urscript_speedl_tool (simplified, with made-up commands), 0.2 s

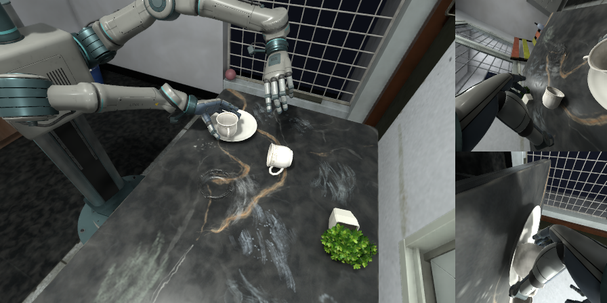R 4 513 591, 71 52 -47, 54 3 84, 93, tips 18 -12 122, 21 107 118, 4 105 123, -13 105 119, -28 102 98. L 159 376 550, 36 89 -28, 35 14 92, 93, tips 19 12 121, 24 -127 106, 4 -104 123, -12 -98 120, -25 -53 105. Camera 546, 1 74 67, 100 -1 0

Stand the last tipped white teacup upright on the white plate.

right: speedl(in_tool([0.000, 0.000, 0.000, 0.00, 0.00, 0.00]), a=5)
right: rq_move(0)
right: set_thumb([0.000, 0.000, 0.000])
right: set_index([0.000, 0.000, 0.000])
right: set_middle([0.000, 0.000, 0.000])
right: set_ring([0.000, 0.000, 0.000])
right: set_little([0.000, 0.000, 0.000])
left: speedl(in_tool([0.000, 0.000, 0.000, 0.00, 0.00, 0.00]), a=5)
left: rq_move(0)
left: set_thumb([0.000, 0.000, 0.000])
left: set_index([0.000, 0.000, 0.000])
left: set_middle([0.000, 0.000, 0.000])
left: set_ring([0.000, 0.000, 0.000])
left: set_little([0.015, 0.034, -0.021])
